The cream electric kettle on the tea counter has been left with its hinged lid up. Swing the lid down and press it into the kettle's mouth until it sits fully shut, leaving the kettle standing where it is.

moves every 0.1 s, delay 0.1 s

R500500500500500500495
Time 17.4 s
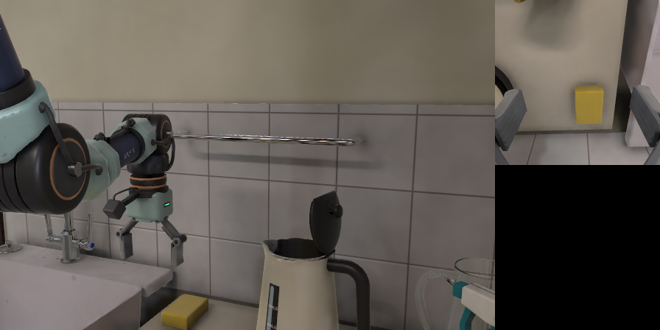C509 R459580443500600500408500538096e444525368

R506495499500496500500
R515487498501490499488
R527478497503483498500
R536470494504477498487
R544464492504474497500
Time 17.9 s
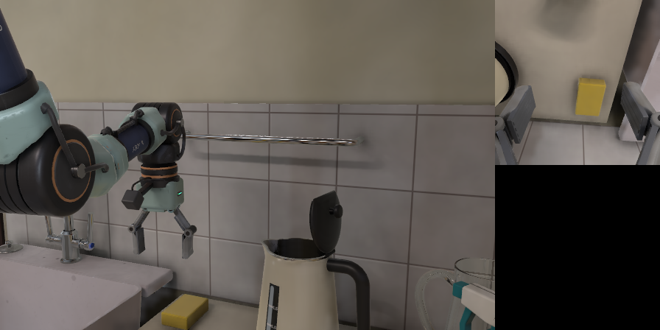C509 R468572441501600504401501517077e447525366

R547463492504473495487
R548464491504473494500
R548465490503475494500
R549468490502477493500
R551469490502477493500
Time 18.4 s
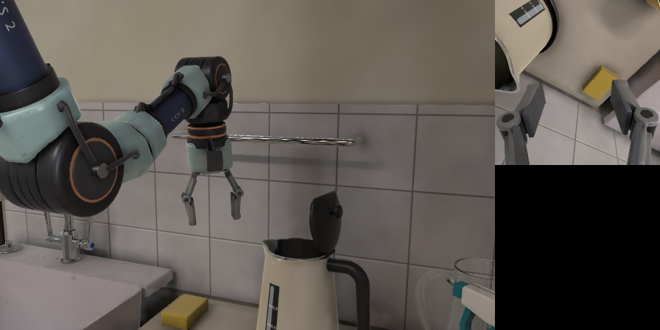C509 R490555436506599512403509476064e453524365

R551472490501478493500
R553474490499479494500
R555478489498480494500
R555482489497482495500
R558488489496482497500
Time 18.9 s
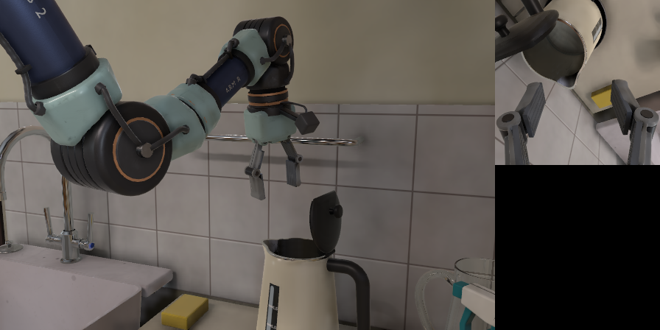C509 R517542431511598516421518442064e466519368

R559494491496483498500
R555501492496485499500
R546507494496488500500
R534509496497491501500
R524508498498493501500
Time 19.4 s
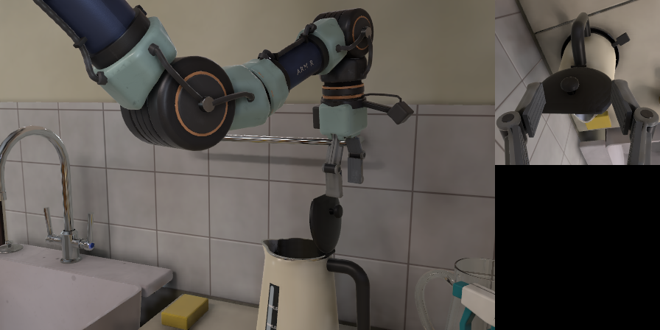C509 R546542426507599511440513421064e485506372

R513506500
hold
R501501500
hold
hold
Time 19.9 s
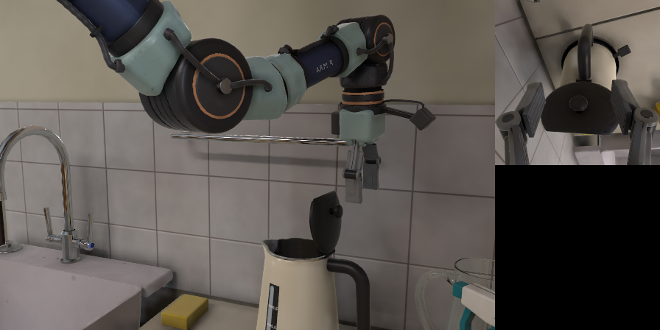C509 R549543426507599510443512419064e488504373

R497505503
R493512506499500500482
R488518510
R485520513500500500470
R485518513
R489513509
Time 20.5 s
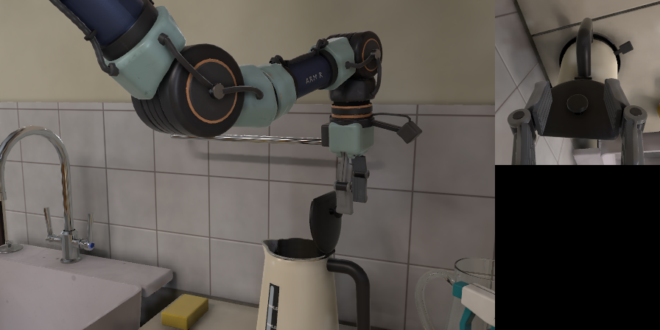C509 R545550430507599509443512419045e485505374

R493506506
hold
hold
R500501500500500500486
hold
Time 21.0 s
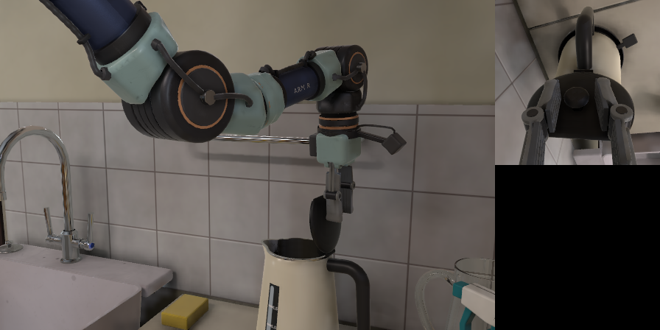C509 R542553432507599510442512419034e483506375

R500500500
hold
hold
hold
R496499502500500499496
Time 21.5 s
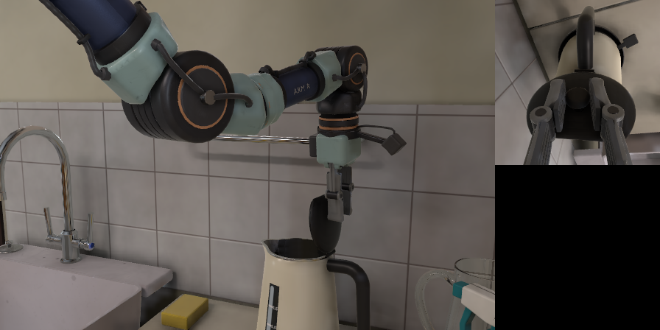C509 R542553433507599510442512419023e483506375

R491499505499500499500
R485500511499500498500
R480502514498500498500
R476507517498500497500
R476511517498499497500
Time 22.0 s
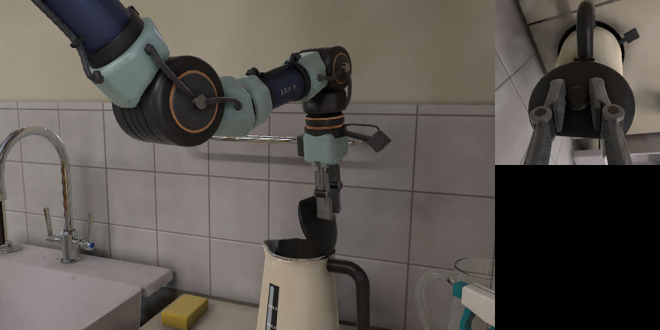C509 R536553436510599508443512419023e479508376

R478516515498499497500
R480519514498500498500
R484521511498500498500
R488521508499500498500
R491522503
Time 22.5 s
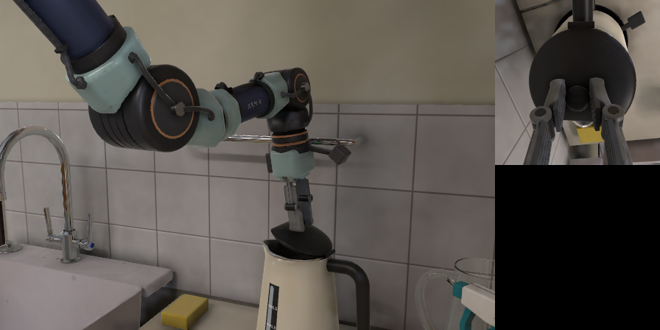C509 R526562444516599503443512418023e472509380

R493523499500500500500
R494522495
R493523492
R494517493
R496511496498500502510
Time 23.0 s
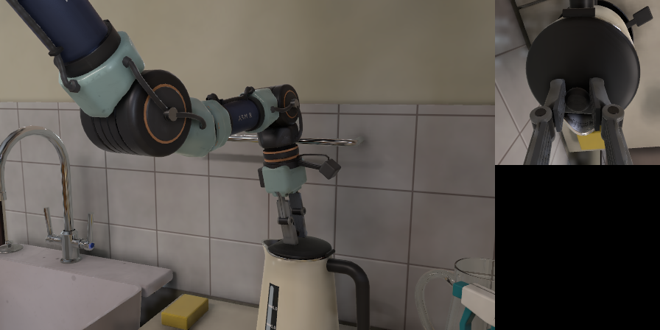C509 R524567445518598504444514418023e469511379

R498505498
R500499501
R501496502
hold
hold
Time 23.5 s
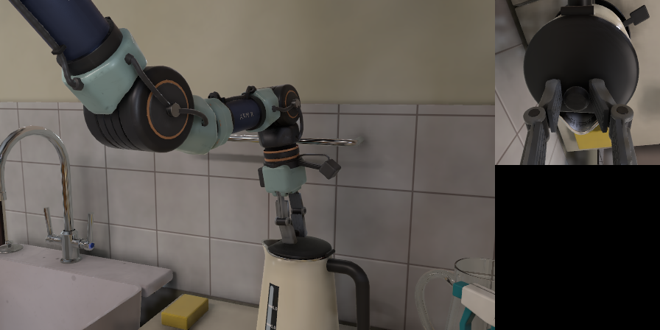C509 R524567445516599502444511418032e471510381

hold
R498488499500500500507
R495476497500500500537
R492467492501500499500
R489467485501500499540
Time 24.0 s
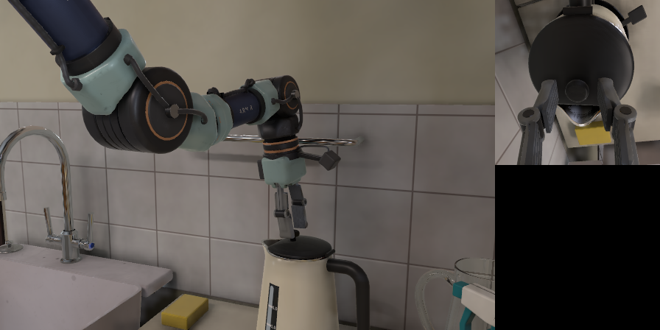C509 R523562445517599503444512418045e470510380

R484471477501500500536
R482478472500500500525
R483487474
R486493480
R492498489
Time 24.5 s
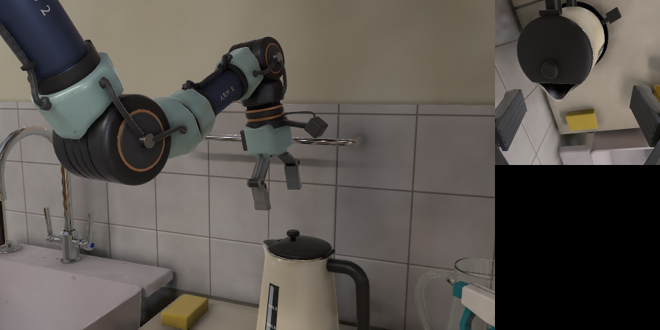C509 R515549434518598505444514418096e464518372

hold
hold
hold
hold
hold
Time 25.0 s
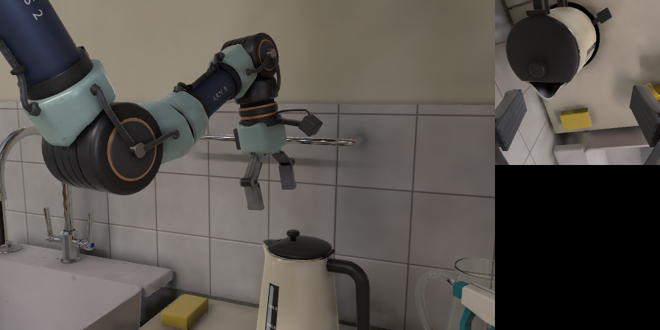C509 R513548431518598504444514418096e463519370

hold
hold
hold
hold
hold
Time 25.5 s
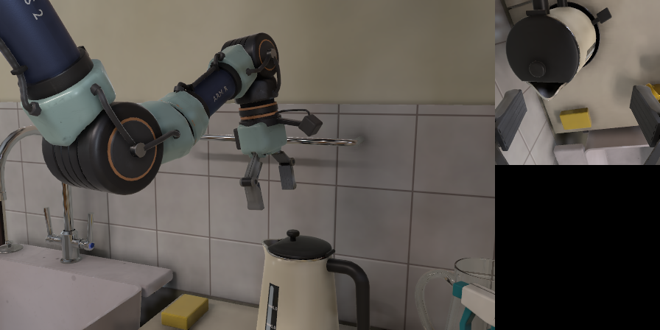C509 R513548431518598504444514418096e463519370

hold
hold
hold
hold
hold
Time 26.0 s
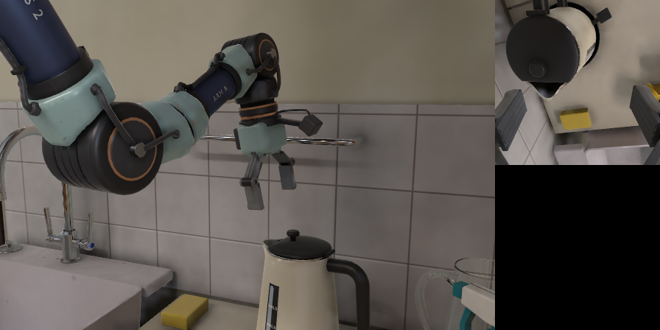C509 R513548431518598504444514418096e463519370

done
